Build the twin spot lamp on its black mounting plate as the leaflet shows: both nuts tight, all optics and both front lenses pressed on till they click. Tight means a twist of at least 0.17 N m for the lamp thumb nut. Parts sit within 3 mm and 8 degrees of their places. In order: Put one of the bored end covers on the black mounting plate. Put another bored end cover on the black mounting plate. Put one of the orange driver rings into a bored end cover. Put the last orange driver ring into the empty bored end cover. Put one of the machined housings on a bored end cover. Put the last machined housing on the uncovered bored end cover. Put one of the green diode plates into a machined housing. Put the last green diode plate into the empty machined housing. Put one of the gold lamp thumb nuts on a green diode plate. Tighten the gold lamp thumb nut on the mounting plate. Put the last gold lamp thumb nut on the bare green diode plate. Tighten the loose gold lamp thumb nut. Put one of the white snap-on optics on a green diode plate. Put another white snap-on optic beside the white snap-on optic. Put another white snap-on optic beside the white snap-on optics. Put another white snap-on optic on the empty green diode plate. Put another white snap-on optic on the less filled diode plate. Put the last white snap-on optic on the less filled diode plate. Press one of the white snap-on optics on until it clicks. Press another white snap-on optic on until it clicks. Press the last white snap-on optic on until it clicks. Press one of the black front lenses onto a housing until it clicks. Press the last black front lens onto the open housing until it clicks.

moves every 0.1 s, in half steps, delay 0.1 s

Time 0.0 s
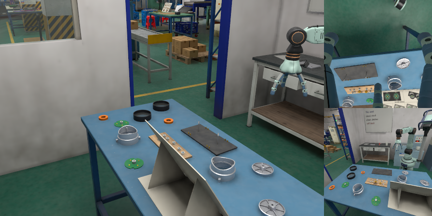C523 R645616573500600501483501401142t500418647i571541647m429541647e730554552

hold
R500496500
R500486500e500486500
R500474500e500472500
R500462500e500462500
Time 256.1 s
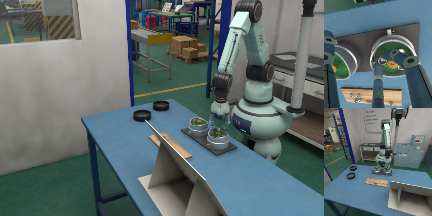C523 R568664572503598517482517403066t500411645i515509648m485509648e598530599

R500528500
R500524500
R500518500
R500510500
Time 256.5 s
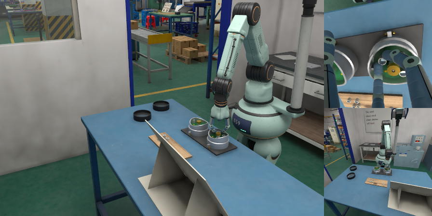C523 R568669573504598517482517403066t500411645i515509648m485509648e595532596

R500506500
R500504500
hold
hold
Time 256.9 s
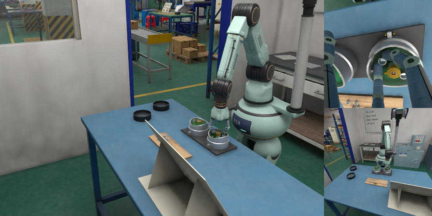C523 R568670573504598517482517403066t500411645i515509648m485509648e595533595

Ri501501500m499501500
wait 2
Ri501501500m499501500
Rt500499500
Ri501501500m499501500
Ri501500500m499500500
Rt500499500i501500500m499500500
Ri501500500m499500500
Ri501500500m499500500
Ri501500500
Rm499500500
R500498500t500506502i502501499m498501499
R500490500
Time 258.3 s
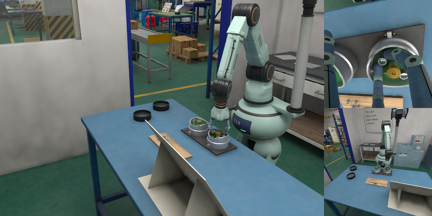C523 R568671573504598517482517403071t500410644i518510648m483510648e594533595

R500480500
R500470500t500501500
R494464501500498500500t500499500
R466472501500482500500
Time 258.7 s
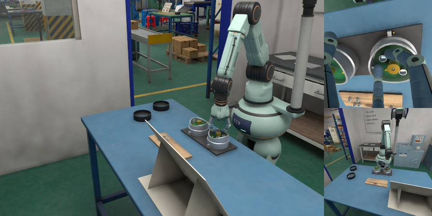C523 R568666573503598517482517403070t500416646i519511647m481511647e597531598

R435482497500462500500
R409488497500448500500
R396490498500440500500
R391494501501436502500
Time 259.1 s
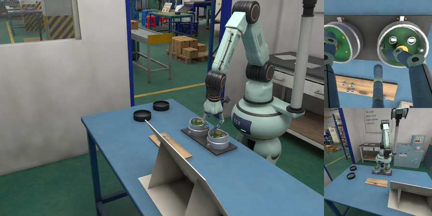C523 R556661572499599517507517402071t500415646i519511647m481511647e594531600

R388498500499436503500
R390500499499436503500
R390500499499436503500
R390500499499436503500
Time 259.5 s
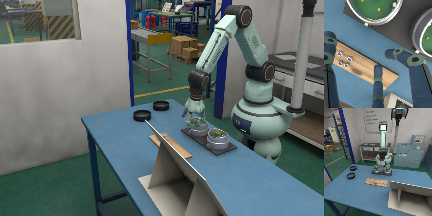C523 R528660573491599514556517419071t500415646i519511647m481511647e583538600

R393504500499438503500
R411520501499444503500
R434536500499452503500
R456544499499462503500
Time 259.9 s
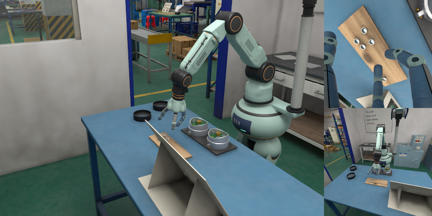C523 R509662573486599510583517447071t500415646i519511647m481511647e575544600

R475540500498472501500
R489526501498486501500
hold
hold
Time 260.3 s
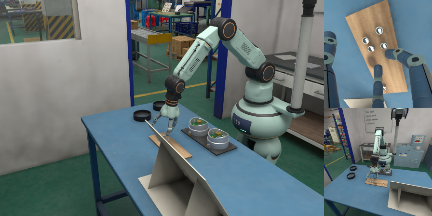C523 R503670573484599506592517465071t500415646i519511647m481511647e570550600

hold
R499516510t500497499
R497532520
R496538518t500498499
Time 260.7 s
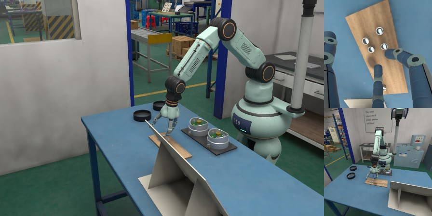C523 R503671574484599506592517466071t500414646i519511647m481511647e569550600

R498536513t500499500
R501532506
R501524502
R500512500t500499500
